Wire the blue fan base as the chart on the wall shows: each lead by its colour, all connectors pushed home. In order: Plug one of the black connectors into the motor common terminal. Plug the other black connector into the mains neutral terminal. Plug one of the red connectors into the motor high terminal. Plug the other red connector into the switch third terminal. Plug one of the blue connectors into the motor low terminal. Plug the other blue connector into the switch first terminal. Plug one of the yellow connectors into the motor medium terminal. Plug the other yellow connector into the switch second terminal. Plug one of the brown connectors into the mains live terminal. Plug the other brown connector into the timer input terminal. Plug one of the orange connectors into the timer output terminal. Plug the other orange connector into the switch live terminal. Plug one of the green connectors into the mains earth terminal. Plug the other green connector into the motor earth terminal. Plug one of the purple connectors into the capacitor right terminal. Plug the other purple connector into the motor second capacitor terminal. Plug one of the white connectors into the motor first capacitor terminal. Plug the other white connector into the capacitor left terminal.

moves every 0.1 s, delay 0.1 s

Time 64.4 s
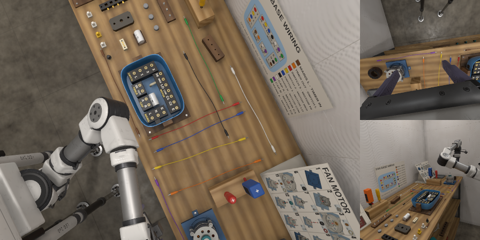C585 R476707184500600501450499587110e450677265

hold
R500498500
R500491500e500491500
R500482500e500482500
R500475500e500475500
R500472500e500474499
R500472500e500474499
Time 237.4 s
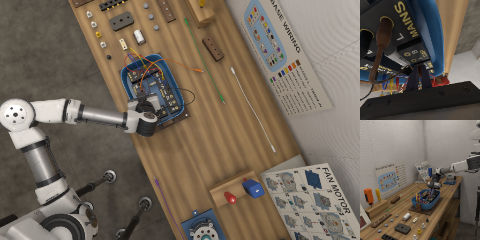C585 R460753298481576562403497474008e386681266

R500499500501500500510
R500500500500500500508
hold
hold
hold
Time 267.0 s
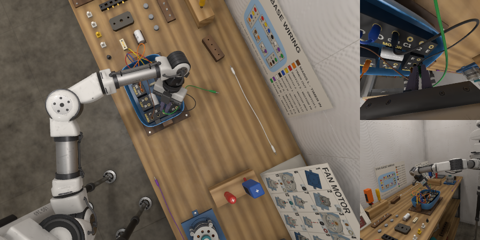C585 R482747278475581447591500458008e416684274

hold
hold
hold
R499502499
R499503499
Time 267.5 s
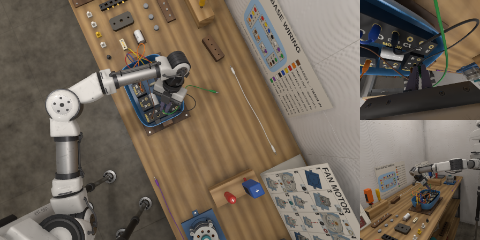C585 R482747278475581447591500458008e416684274

R499505499
R500506500
R500508500
R500508500
R500506500
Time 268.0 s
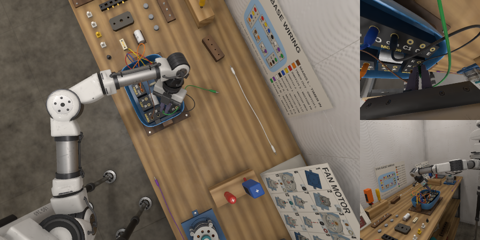C585 R482750277475581447591500458008e416686274

hold
hold
hold
R500507500e501500500
R500513500
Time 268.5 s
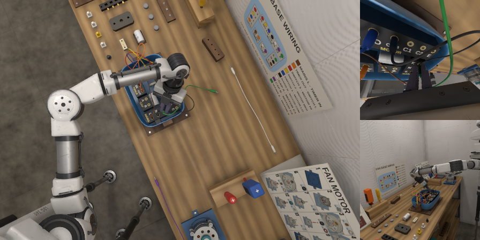C585 R482751277475581447591500458008e416687274

R500516500
R500516500
R500516500
R500515500
R500508500
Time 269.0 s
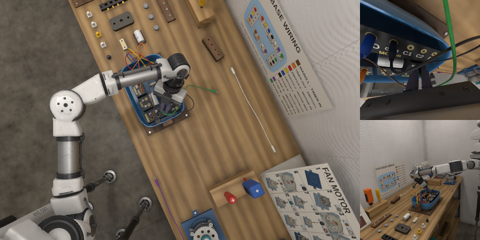C585 R482752277475580446590500457008e417688274

R500501500
R500500500
R500500500
hold
R500500500
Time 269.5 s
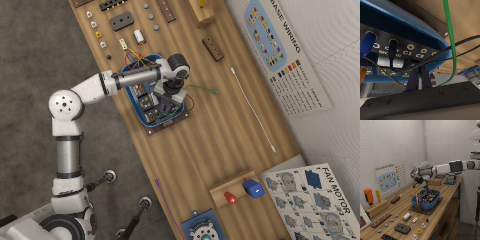C585 R482752277475581447591500458008e416688274

hold
hold
hold
hold
hold
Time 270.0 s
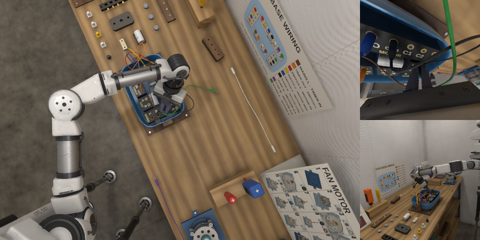C585 R482752277475581447591500458008e416688274

hold
hold
R500500500500500500510
R500500500500500500508
R500497500e499495499
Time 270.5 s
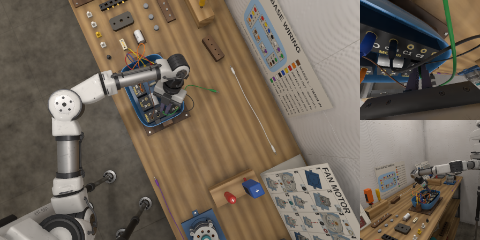C585 R482752277475581447591500458008e416688274

R500494500500500500495e500492499
R499494500500500500491e499493499
R499498500500500500482e500499500
R500500500
hold
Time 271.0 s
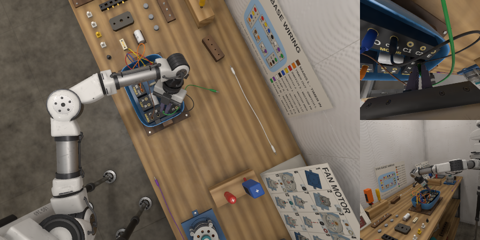C585 R482751277476581447591500458008e416686274

hold
hold
hold
hold
R500503500
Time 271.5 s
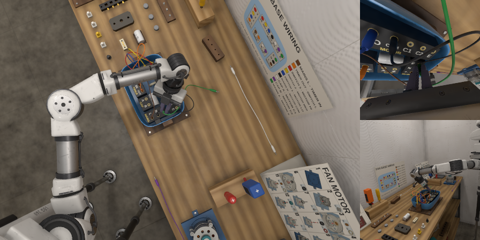C585 R482751277475581447591500458008e416686274

R500507500
R500511500
R500515500
R500515500
R500514500
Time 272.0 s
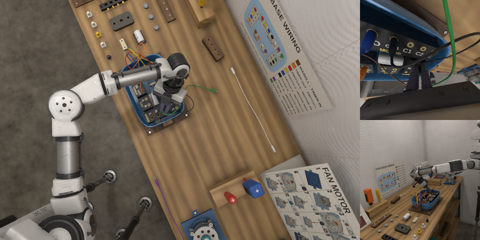C585 R482751277475580446591500458008e417688274

R500508500
R500502500
R500501500
hold
hold
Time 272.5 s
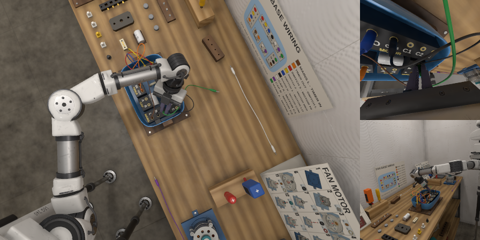C585 R482751277475581446591500458008e416687274

R500497500
R500492500500500500500e500491499
R500488500e500490499
R500486500
R500490500
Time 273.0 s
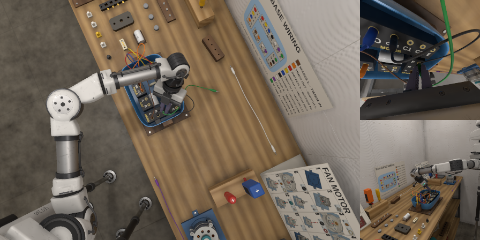C585 R482749277475581447591500458008e416685274

hold
R500501500
hold
hold
R500502500
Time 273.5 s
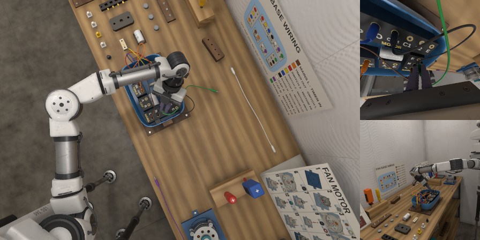C585 R482747277475581447591500458008e416685274

R500504501
R500504504
R500502508
R500501512
R500501515
